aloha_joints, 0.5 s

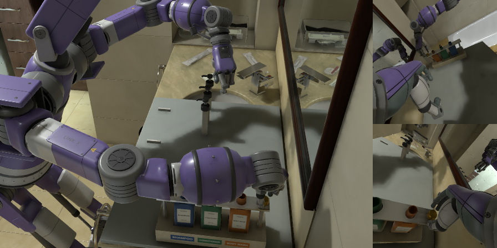R joints 113 27 -81 43 114 -70 -59, 667 -156 182, 0 1 -100, 35 94 1, 34, tips 15 22 124, 24 71 125, 6 71 125, -10 40 66. L joints 130 60 -92 95 118 -68 -37, 519 204 277, 0 1 -100, -35 94 1, 32, tips 16 -15 109, 16 -79 109, 6 -44 74, -10 -40 66. Torso joints 411. Base. Camera 570 -843 921, -12 79 -60, 99 15 0
[2.264, 1.041, -1.607, 1.651, 2.063, -1.183, -0.651, 0.33, 0.016, -0.015, 0.109, 0.016, -0.079, 0.109, 0.006, -0.044, 0.074, -0.010, -0.040, 0.066, 1.971, 0.474, -1.420, 0.750, 1.990, -1.227, -1.037, 0.35, 0.015, 0.022, 0.124, 0.024, 0.071, 0.125, 0.006, 0.071, 0.125, -0.010, 0.040, 0.066, 0.411, 0.000, 0.000, 0.000]

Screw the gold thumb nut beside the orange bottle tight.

[2.264, 1.041, -1.607, 1.650, 2.063, -1.183, -0.651, 0.34, 0.016, -0.015, 0.109, 0.015, -0.079, 0.109, 0.006, -0.044, 0.074, -0.010, -0.040, 0.065, 1.970, 0.473, -1.424, 0.755, 1.980, -1.222, -1.033, 0.22, 0.015, 0.028, 0.124, 0.024, 0.062, 0.126, 0.006, 0.063, 0.126, -0.010, 0.040, 0.066, 0.411, 0.000, 0.000, 0.000]
